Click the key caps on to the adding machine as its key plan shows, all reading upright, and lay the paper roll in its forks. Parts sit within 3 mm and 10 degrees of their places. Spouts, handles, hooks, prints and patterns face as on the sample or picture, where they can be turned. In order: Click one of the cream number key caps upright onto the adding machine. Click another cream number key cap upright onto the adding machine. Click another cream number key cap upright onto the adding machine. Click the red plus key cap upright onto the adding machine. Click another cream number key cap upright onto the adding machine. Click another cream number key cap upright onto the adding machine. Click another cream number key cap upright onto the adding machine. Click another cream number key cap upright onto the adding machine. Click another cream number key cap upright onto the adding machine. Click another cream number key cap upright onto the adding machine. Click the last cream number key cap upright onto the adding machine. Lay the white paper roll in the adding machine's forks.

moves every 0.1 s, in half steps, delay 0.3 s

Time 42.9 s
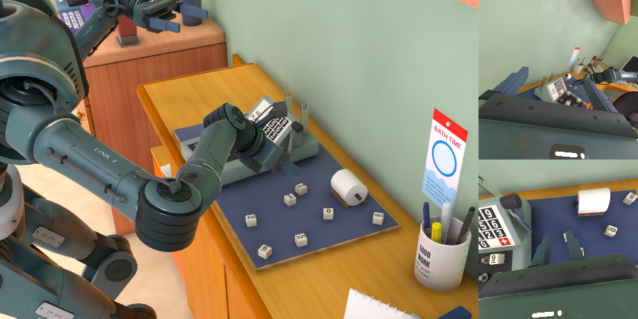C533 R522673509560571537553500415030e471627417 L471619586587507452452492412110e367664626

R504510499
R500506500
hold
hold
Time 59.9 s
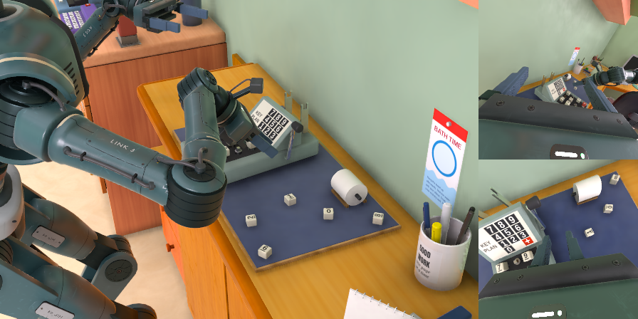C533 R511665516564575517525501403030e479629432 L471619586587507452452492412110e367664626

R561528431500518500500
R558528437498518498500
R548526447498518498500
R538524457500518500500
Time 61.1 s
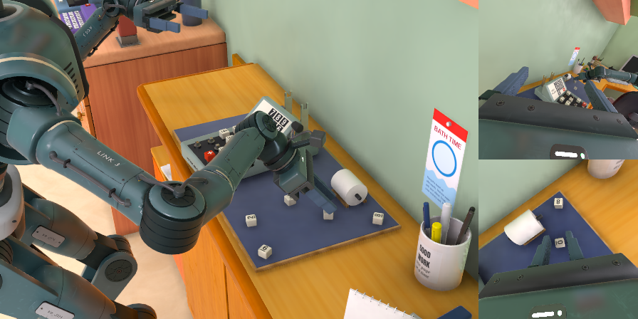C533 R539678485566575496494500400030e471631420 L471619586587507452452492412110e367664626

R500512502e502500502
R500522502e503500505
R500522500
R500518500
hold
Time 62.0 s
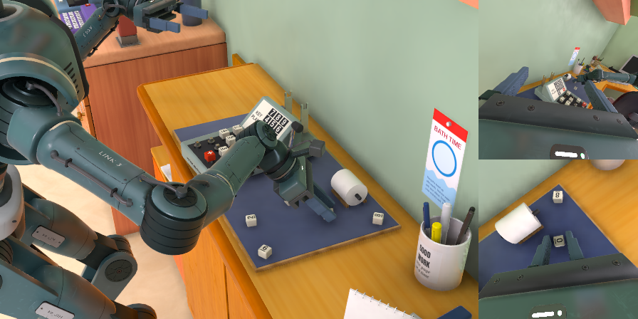C533 R539683485566575496494500400030e471632421 L471619586587507452452492412110e367664626

R500498500500500500491
hold
R500500500
hold
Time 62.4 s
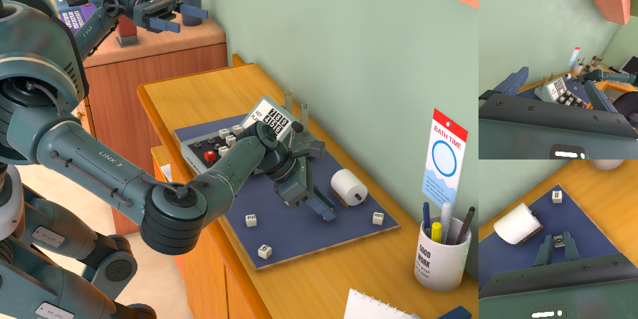C533 R539683485566575496493500400021e472632421 L471619586587507452452492412110e367664626

R500500500500500500492
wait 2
R500482500
R498466502500498500500
R492464507500490500500
R485472513500480500500
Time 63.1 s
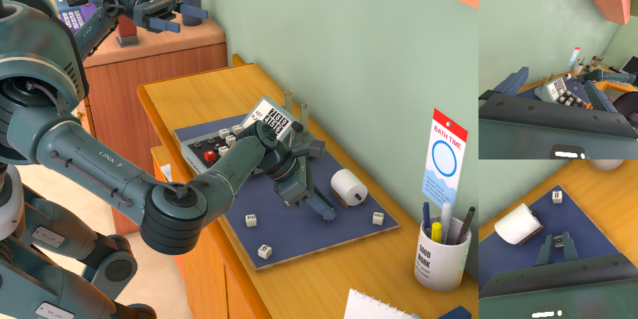C533 R539683485566575496493500400018e472632421 L471619586587507452452492412110e367664626

R475476521500470500500
R468478528500466500500
R460478533500464500500
R458480536500464500500
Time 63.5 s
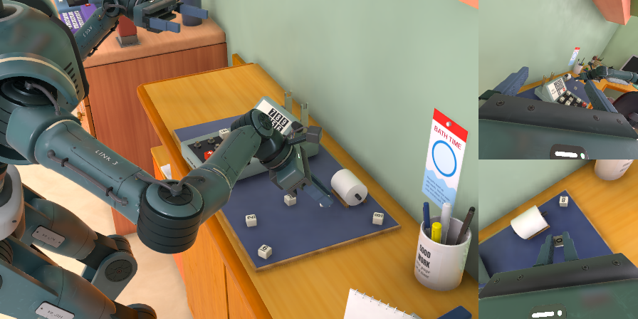C533 R536676487566575503504500400018e471629418 L471619586587507452452492412110e367664626

R455480538500462500500
R455482538500462500500
R456484536500464500500
R455486538500464502500
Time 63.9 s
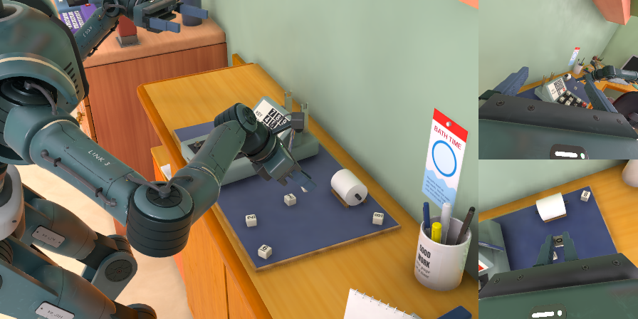C533 R528672494564575518528500404018e468626414 L471619586587507452452492412110e367664626

R455486538500464502500
R456486536502464500500e497484493
R456488536502464500500
R454490535500464500500
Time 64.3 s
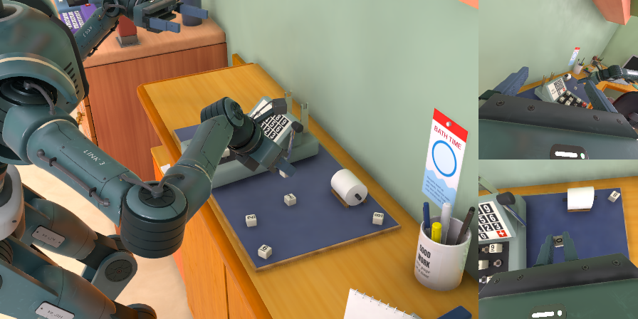C533 R518668502556575535554499416018e466624411 L471619586587507452452492412110e367664626

R454492535500464500500
R454492535500464500500
R453492537500462500500
R456494536500462500500
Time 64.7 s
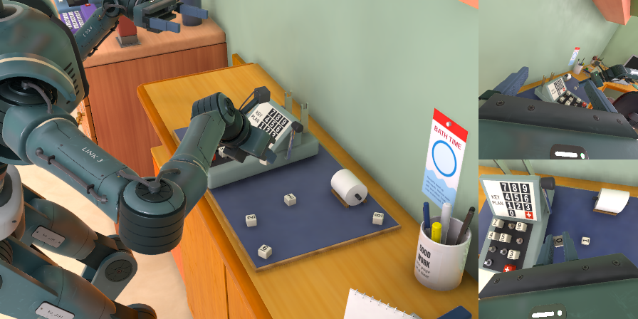C533 R507665511543575551577500436018e466622410 L471619586587507452452492412110e367664626

R456496536500464502500
R454498535500464502500
R454500535500464500500
R454500533500464500500
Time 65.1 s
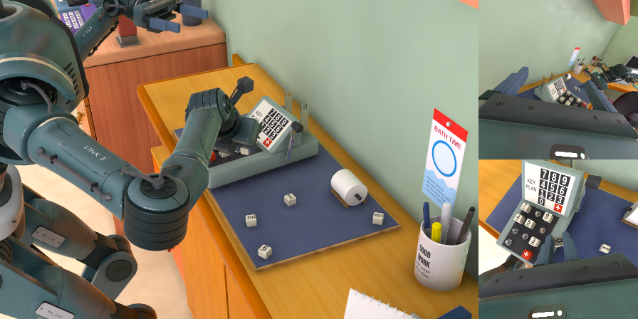C533 R497663519527575561592499460018e468622412 L471619586587507452452492412110e367664626

R454500535500464500500e518500522
R454500535500464500500e521498529
R454502533500464500500e520502531
R454506533500462500500
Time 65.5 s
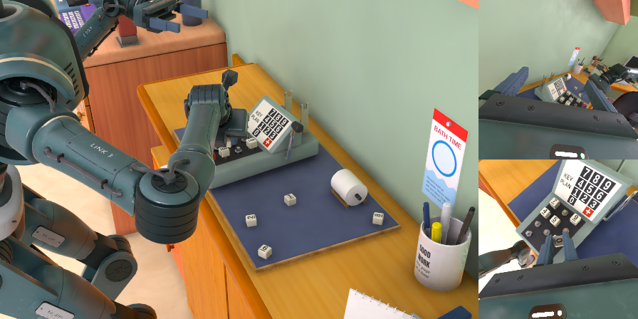C533 R488663525511575565599500483018e471622416 L471619586587507452452492412110e367664626

R459506532500464500500
R461506529500464502500
R467504522500464502500
R476504515500466500500
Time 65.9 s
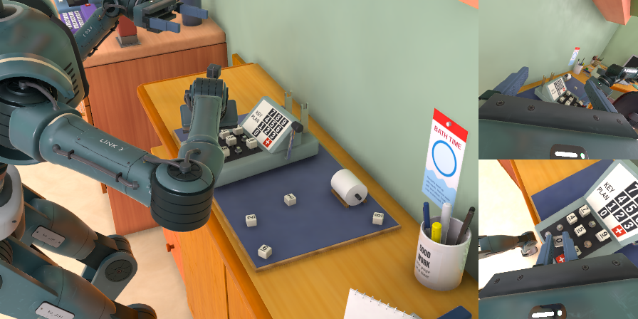C533 R477664534491575565599499515018e475623423 L471619586587507452452492412110e367664626

R485506511500474500500
R491508506500484500500
R496508501500492500500
R500506500
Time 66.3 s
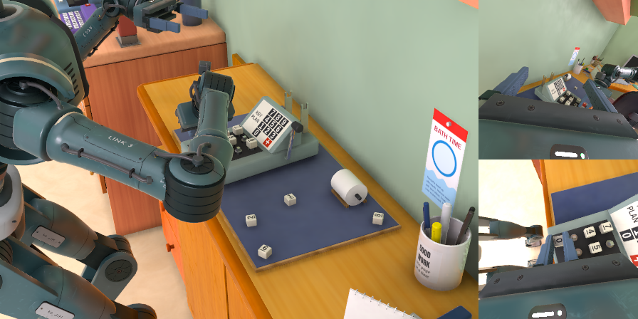C533 R470665538474575560592500540018e479625430 L471619586587507452452492412110e367664626

R502504500
hold
hold
hold
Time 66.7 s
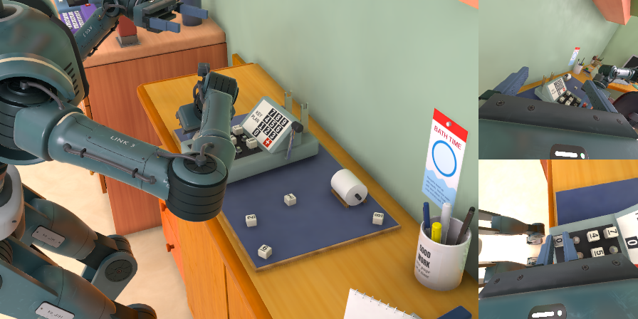C533 R470667539471575559589500545018e479626432 L471619586587507452452492412110e367664626

R500504500
R500508500
R500510500
R500510500
R500512500
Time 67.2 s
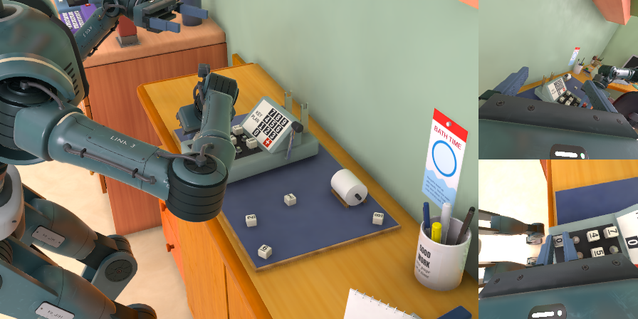C533 R470667539471575559590500545018e479627432 L471619586587507452452492412110e367664626

R500514500
R500516498
R500516498
R500516498
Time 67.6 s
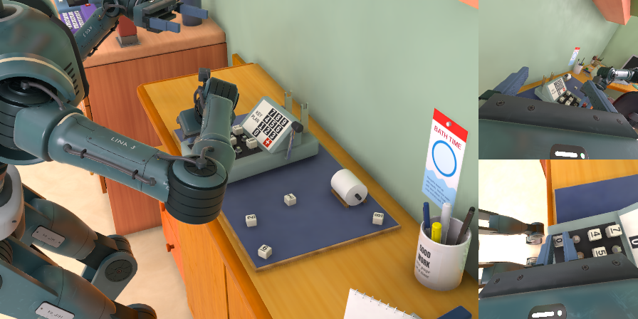C533 R470669539471575559590500545018e479628432 L471619586587507452452492412110e367664626

hold
R500512498
R500508500
R500502500
R500498500
R500496500
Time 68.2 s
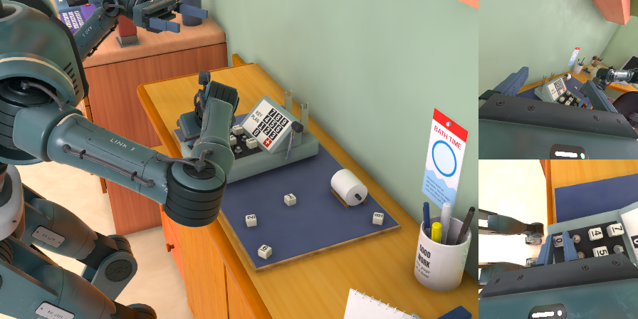C533 R470671539471575560589500545018e479629432 L471619586587507452452492412110e367664626

hold
hold
R500500500
hold
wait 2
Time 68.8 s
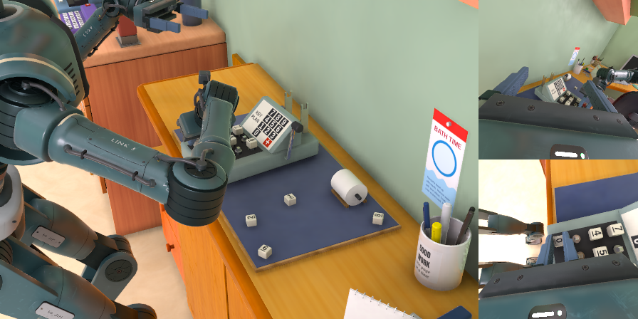C533 R470671539471575559590500545018e479629432 L471619586587507452452492412110e367664626

R500500500500500500510
R500500500500500500504
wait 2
R500492500
R500474500
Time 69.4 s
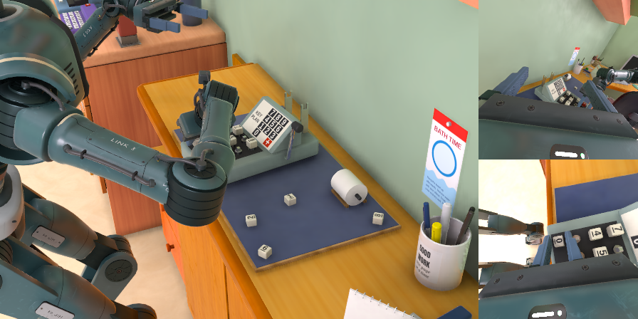C533 R470671539471575559590500545028e479629432 L471619586587507452452492412110e367664626

R505464495
R517472485
R532484474500500500507
R549492461
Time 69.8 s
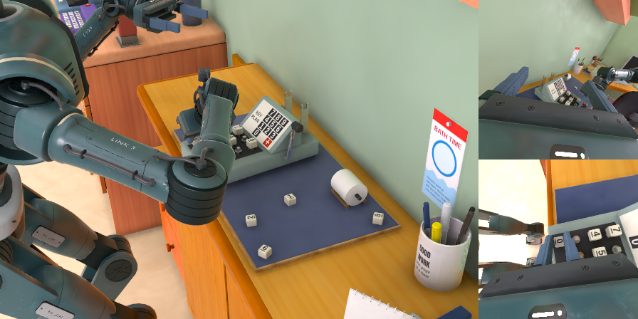C533 R470669539471575559590500545022e479628432 L471619586587507452452492412110e367664626

R562498450500502500500
R570504441
R574510438
R579514437
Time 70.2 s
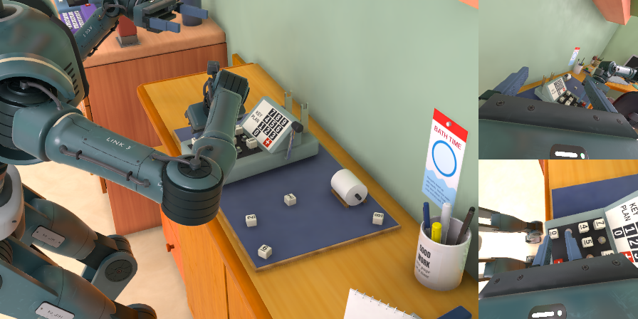C533 R477664533471575559590500544029e478625428 L471619586587507452452492412110e367664626

R579518437
R577524436498502500500
R574530440
R571532443
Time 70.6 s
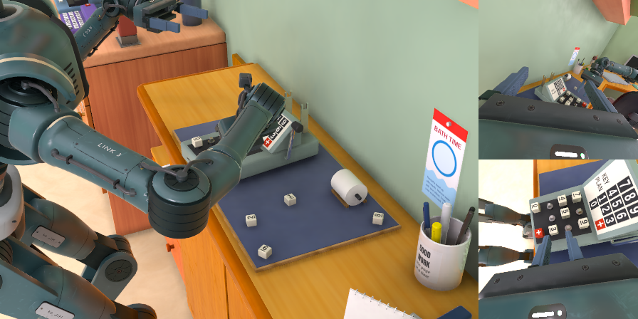C533 R493666520472575559590500544029e474625421 L471619586587507452452492412110e367664626

R562530450e505502507
R549528461e506500509
R536524473500502498500
R522522482
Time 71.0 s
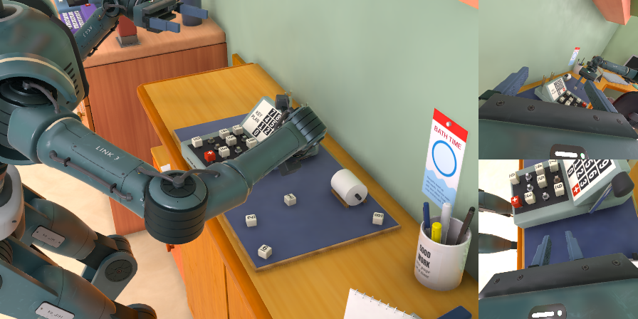C533 R510672506472576559590500543029e473627421 L471619586587507452452492412110e367664626

R510516490
R505510497
R502506500
hold
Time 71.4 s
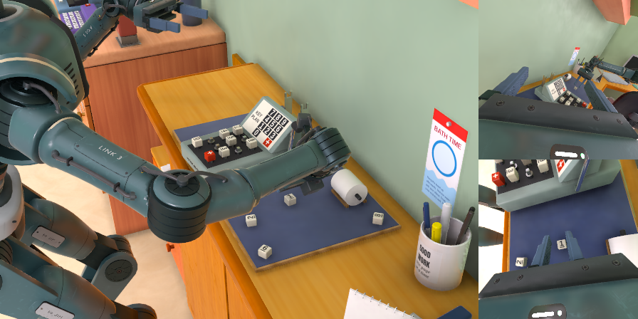C533 R518677499473576559591499542029e474628422 L471619586587507452452492412110e367664626

hold
hold
R500512500
R500524500
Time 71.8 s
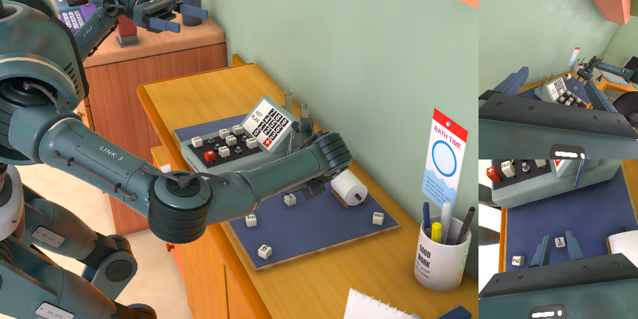C533 R519679499473576559591499542029e474628423 L471619586587507452452492412110e367664626

R500524500
R500518500
hold
hold
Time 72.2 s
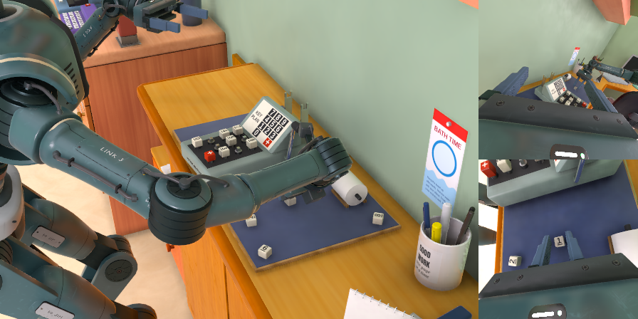C533 R519682499473576559591499542029e474629423 L471619586587507452452492412110e367664626

R500500500500500500491
hold
hold
R500500500500500500491
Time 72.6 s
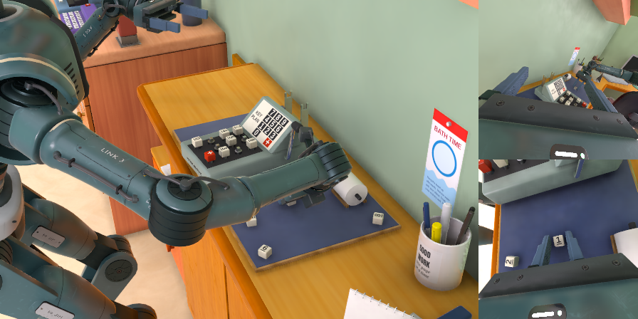C533 R519684499473576559591499542029e474630423 L471619586587507452452492412110e367664626

hold
hold
hold
R500500500500500500492
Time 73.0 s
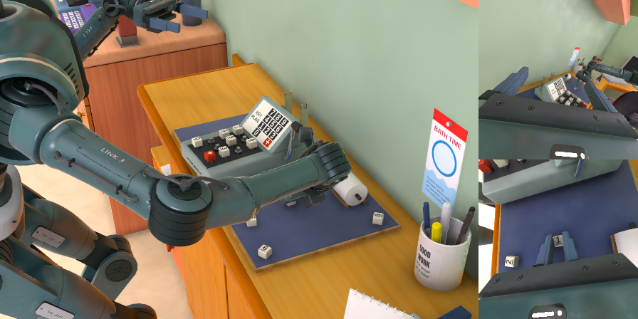C533 R519684499473576559591499542018e474630423 L471619586587507452452492412110e367664626

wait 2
R500482500
R500464502500502500500
R494460507500510500500
R487468514500520500500
R479470524500528500500
R473470531500534500500
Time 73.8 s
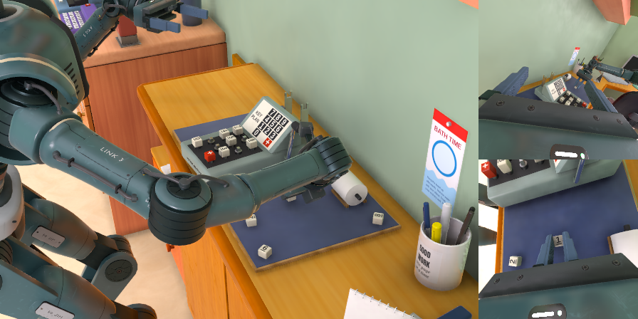C533 R519680499474576559591499542018e474629423 L471619586587507452452492412110e367664626

R468474536500536500500
R465476540500536500500
R463478541500536500500
R463480539502536500500
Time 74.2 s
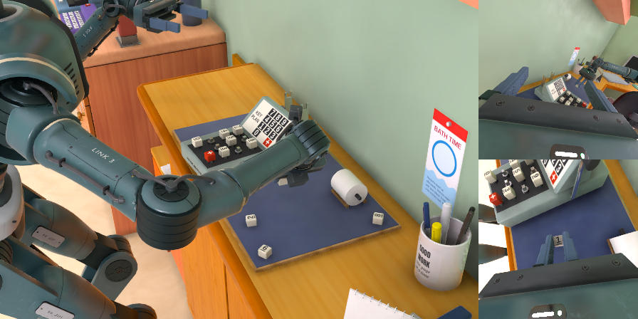C533 R515674503484576563597499526018e470626416 L471619586587507452452492412110e367664626

R465482540502538500500
R463484541500538502500
R463486541500536502500
R463490539500536502500
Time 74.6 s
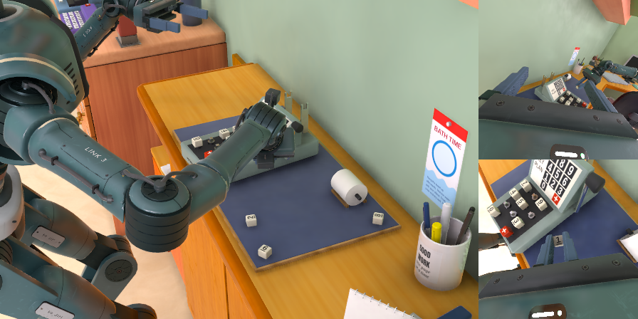C533 R507668512502576565600498499018e468623412 L471619586587507452452492412110e367664626

R465492540500538500500
R465494540500538500500
R465496540502536500500
R465498540500536500500e535520567
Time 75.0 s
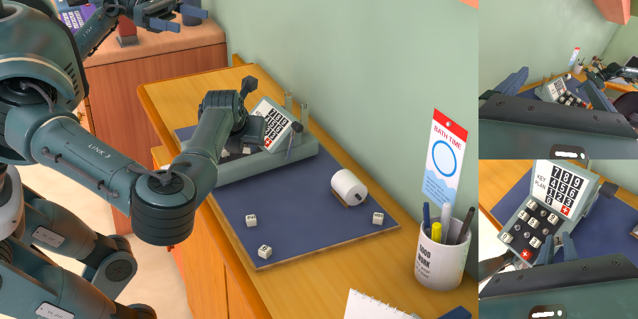C533 R497665522521576562595500468018e470622415 L471619586587507452452492412110e367664626

R465500540500538500500e536520581
R466500538500538500500
R466504536500538500500
R469506532500538500500
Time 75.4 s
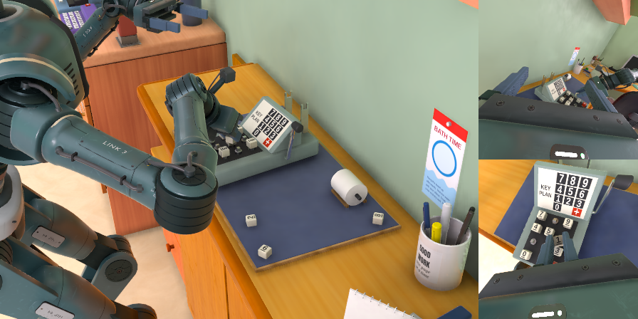C533 R489664531537575554583500444018e477626427 L471619586587507452452492412110e367664626

R476506526500538500500
R482508519500536500500e508508579
R487508512500526500500e507494555
R494508507500516500500e505488534
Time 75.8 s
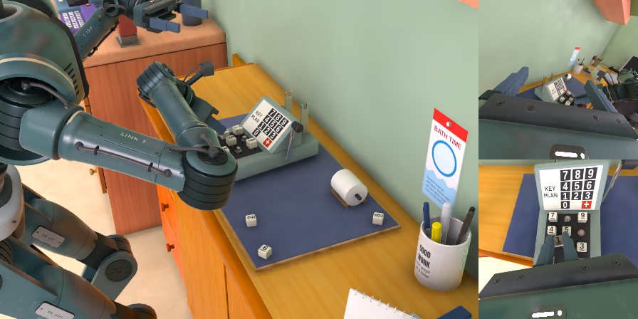C533 R482664539551575542564500423018e483632448 L471619586587507452453492412110e367664626

R498508502e503488515
R500508500500502500500e504488503
hold
hold
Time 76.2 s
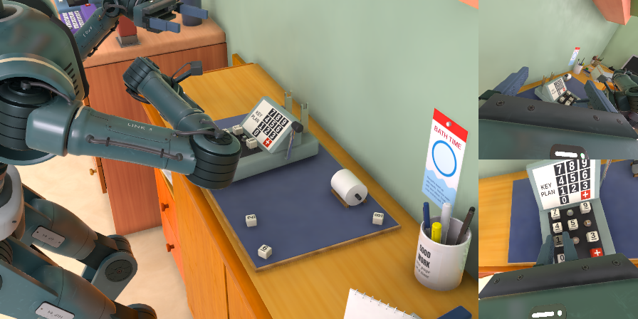C533 R479666542558575530546500411018e484632461 L471619586587507452452492412110e367664626

hold
R500504500e502494500
R500508500e502490502
R500510500e504484501
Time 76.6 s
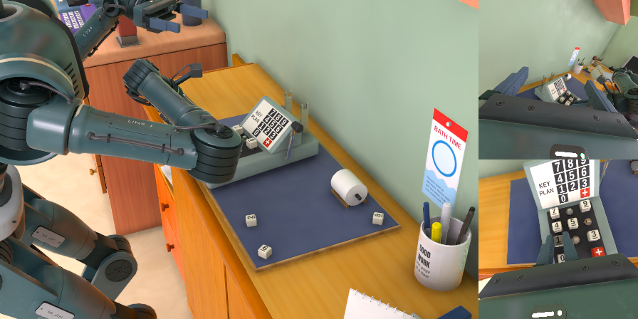C533 R479667542559575530545500411018e485631462 L471619586587507452452492412110e367664626

R500510500e504484501
R500512500e500498502
R500514500
R500516500
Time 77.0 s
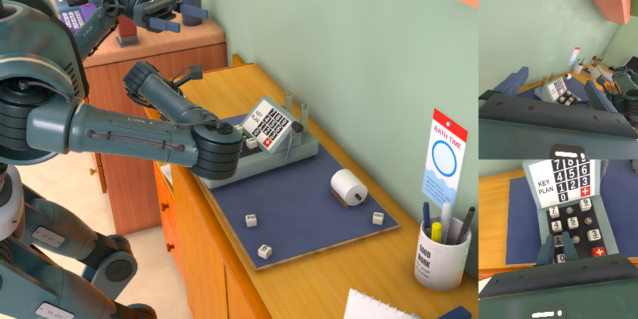C533 R479668542559575530545500411018e485629462 L471619586587507452452492412110e367664626

R500516498
R500518498
R500516500
R500514500
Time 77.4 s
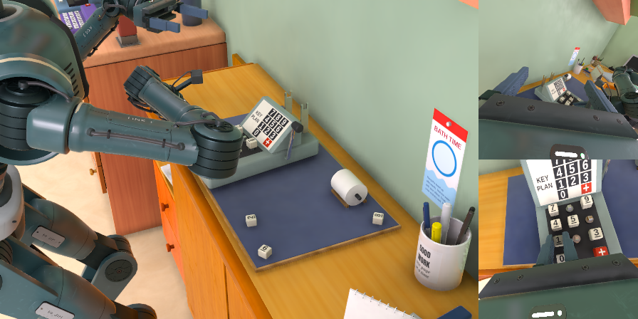C533 R479671542559575530546500411018e485629462 L471619586587507452452492412110e367664626

R500508500
R500504500
R500498500
hold
hold
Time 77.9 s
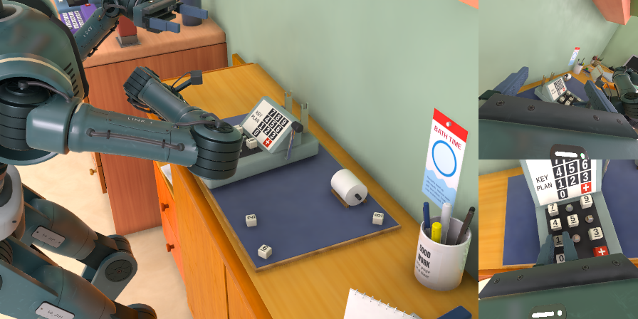C533 R479671542559575530545500411018e485629461 L471619586587507452452492412110e367664626

hold
hold
R500498500500500500510
R500498500500500500504
hold
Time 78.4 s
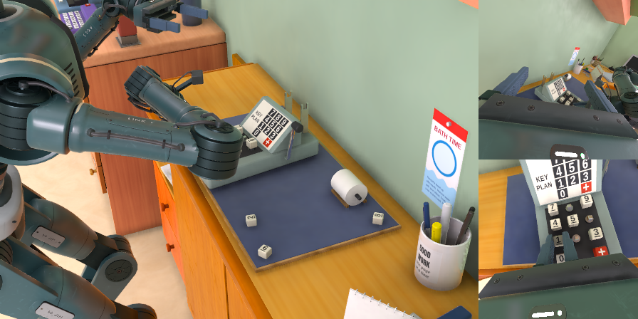C533 R479671542558576530546500411018e485629461 L471619586587507452452492412110e367664626

hold
R500490500
R500472500
R504464493500502500500
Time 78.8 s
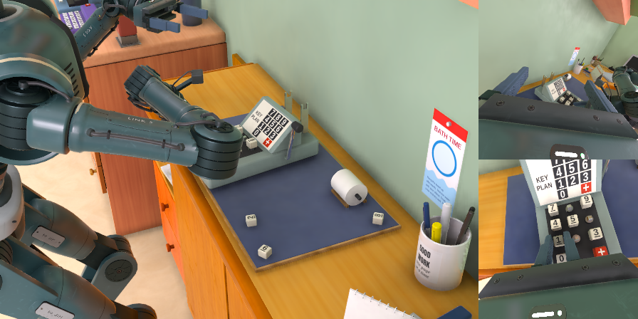C533 R479671542558576530545500411022e485629461 L471619586587507452452492412110e367664626

R507472475498504500500
R516482454498508502508
R523488437499510504500
R529492422499510504500e491484416
